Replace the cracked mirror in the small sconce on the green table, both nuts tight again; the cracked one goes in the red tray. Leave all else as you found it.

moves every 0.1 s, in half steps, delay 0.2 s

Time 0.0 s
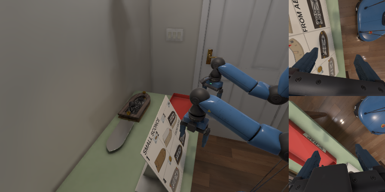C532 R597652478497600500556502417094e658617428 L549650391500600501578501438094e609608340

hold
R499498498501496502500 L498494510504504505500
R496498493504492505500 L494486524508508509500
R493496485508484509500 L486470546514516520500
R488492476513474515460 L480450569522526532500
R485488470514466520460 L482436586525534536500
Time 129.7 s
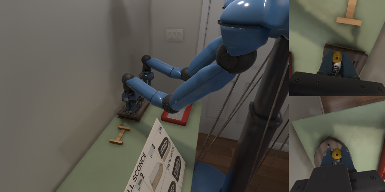C532 R498669552500600500593500465025e567622509 L470670478501600500406501534025e529619422

R489508502 L492502519
hold
R502498499
hold
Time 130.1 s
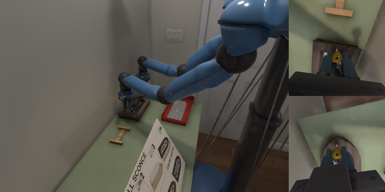C532 R492671553500600500593500464025e561617512 L466672484500600500406500535025e523611428

L500500500
R500506500 L499504503
R500512500 L499510503500502500500
R500518500 L500518500
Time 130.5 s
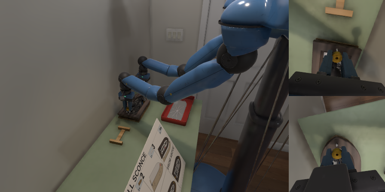C532 R492671553500600500593500464025e561617512 L466672484500600500406500535025e523611428

R500524500 L502524499
R502524499 L500522500
R500518500 L500518500
R500514500 L500514500
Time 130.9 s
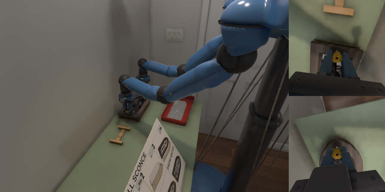C532 R492676553500600500593500464025e561617512 L466676485500600500407500536025e522610428

R500512500 L500510500
R502510499 L500508500
R502508499 L502508499
R500506500 L502508499
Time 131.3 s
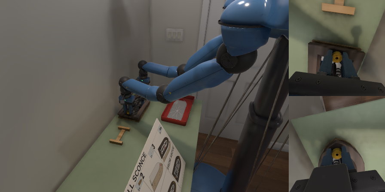C532 R492680553500600500593500464025e561617512 L465679485500600500407500536025e522610429

R500504500
hold
L500500500
hold
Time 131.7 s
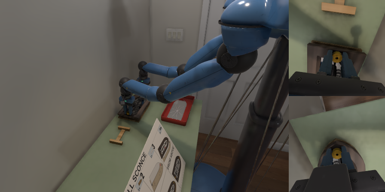C532 R492681553500600500593500464025e561617512 L465680485500600500407500536025e522610429

hold
R500500500500536500505 L500500500500536500505
R500500500500570500500 L500500500500570500500
R500500500500582500500 L500500500500580500500
R500500500500582500510 L500500500500582500510
R500500500500582500506 L500500500500584500506
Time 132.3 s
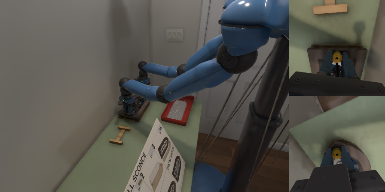C532 R492681553500600500581500441025e561617512 L465680485500600500419500559025e522610429

R500498500500570500500 L500498500500570500500
R500498500500512500500 L500498500500512500500
R500498500500448500500 L500498500500448500500
R500500500500410500500 L500498500500410500500
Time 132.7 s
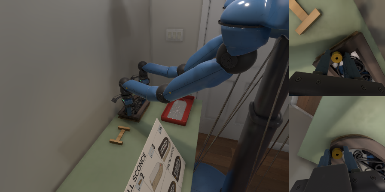C532 R492681553500600500534500406034e561617512 L465681485500600500466500594035e522609429

R500500500500396500500 L500498500500396500500
R502498499500392500500 L500500500500392500500
R502498499500390500500 L502500499500390500500
R500500500500390500500 L502500499500390500500
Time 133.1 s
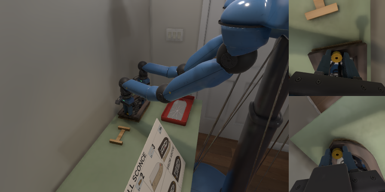C532 R492681553500600500580500439031e560617512 L465680485500600500421500561031e522609429

R500500500500392500489 L500500500500392500490
R500498500500402500500 L500500500500402500500
R500500500500424500500 L500498500500424500500
R502500499500486500500 L502500499500486500500
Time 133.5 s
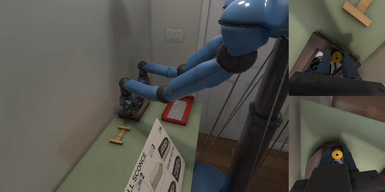C532 R492681553500600500598500518031e561617512 L465680485500600500402500483031e522609429

R502498499500552500500 L500500500500552500500
R502498499500590500500 L500500500500590500500
R500498500500604500500 L499500498500604500494
R500498500500610500494 L499500498500610500500
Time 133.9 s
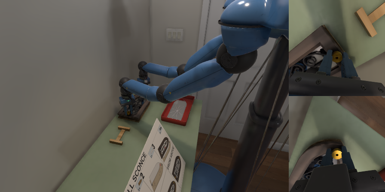C532 R492681553500600500592500538026e561617512 L465680485500600500407500462026e522610429

R500498500500610500500 L500500500500610500500
R500498500500610500500 L500500500500608500500
R500498500500608500510 L500500500500608500510
R500498500500598500505 L500500500500598500505
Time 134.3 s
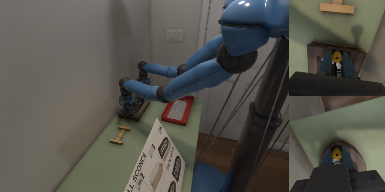C532 R493681553500600500587500452026e561617512 L465680485500600500413500549026e522609429

R500498500500576500500 L500500500500576500500
R500498500500514500500 L499500498500516500500
R500500500500452500500 L499500498500452500500
R500500500500416500500 L500500500500414500500
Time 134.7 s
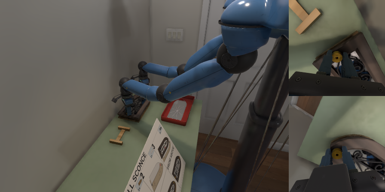C532 R493681553500600500539500408029e561617512 L466680485500600500461500592026e522609429

R500500500500400500500 L501498502500400500500
R502500499500396500500 L502498499500398500500
R502500499500396500500 L502498499500396500500
R500498500500396500500 L502500499500394500500
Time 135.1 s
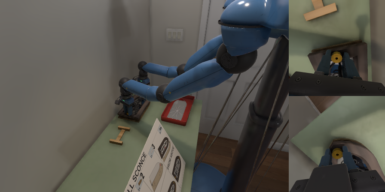C532 R492681554500600500578500437031e561617512 L465681485500600500423500563031e522609429

R500498500500398500490 L500500500500398500490
R500500500500406500500 L500500500500406500500
R502500499500420500500 L500500500500422500500
R502500499500454500500 L500500500500454500500
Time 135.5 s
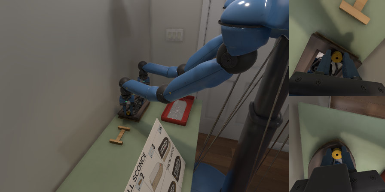C532 R492681554500600500599500511025e561617512 L465680485500600500401500490031e522610429

R502500499500484500495 L500500500500484500500
L500500500500498500494
hold
hold
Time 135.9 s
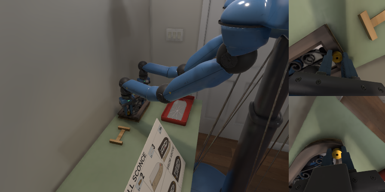C532 R492681553500600500588500547025e561617512 L465680485500600500411500454026e522609429

hold
R502500499500534500500 L500500500500534500500
R502500499500570500500 L500500500500568500500
R502500499500590500500 L500502500500588500500
R501500497500600500500 L500502500500598500500
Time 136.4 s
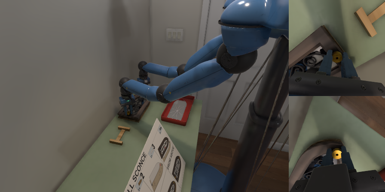C532 R492681554500600500595500531025e561617512 L465680485500600500405500470026e522609429

R501500497498604501500 L500502500500604500500
R501500497498606501500 L500502500500606500500
R499500498500606500500 L500502500500604500500
R499500498500604500510 L500502500500602500510
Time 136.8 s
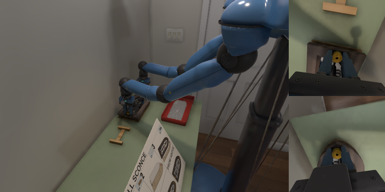C532 R493681553500600500591500458025e561617512 L465681485500600500410500543026e522609429

R499500498498594501507 L500502500500594500505
R500500500498572501500 L500502500500574500500
R500500500500510500500 L500500500500512500500
R500500500500448500500 L500500500500448500500
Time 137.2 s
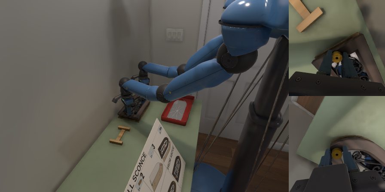C532 R493681553500600500539500408035e561617512 L465681485500600500462500592026e522609429

R500500500500410500500 L500500500500410500500
R500498500500396500500 L502500499500394500500
R500498500500392500500 L502498499500390500500
R500498500500390500500 L502498499500390500500
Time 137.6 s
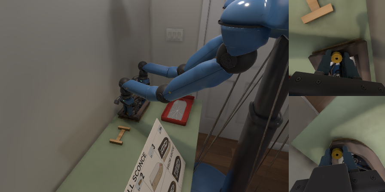C532 R492681553500600500573500432032e561617512 L465681485500600500428500569031e522609429

R500500500501390502500 L500500500500390500500
R500500500501392502489 L500500500500392500490
R502500499500402500500 L500500500500402500500
R502498499502424499500 L500500500500424500500
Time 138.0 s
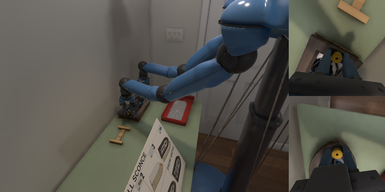C532 R492681553500600500600501508032e561617512 L465681485500600500400500492031e522609429

R500498500500486500500 L500498500500488500500
R500500500500552500500 L500498500500552500500
R500500500500590500500 L500498500500588500500
R500500500500604500500 L500498500500604500494
